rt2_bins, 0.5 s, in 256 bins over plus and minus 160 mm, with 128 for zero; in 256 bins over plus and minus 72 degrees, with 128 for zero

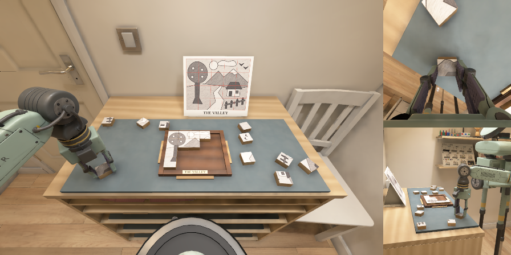R 484 282 41, 0 0 -100, 62 -78 0, 39. Base. Head 0 45. Camera 237 0 467, 71 0 -70, 0 -100 0

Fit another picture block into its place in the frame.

0 131 117 158 128 128 125 189 128 128 128 128 128
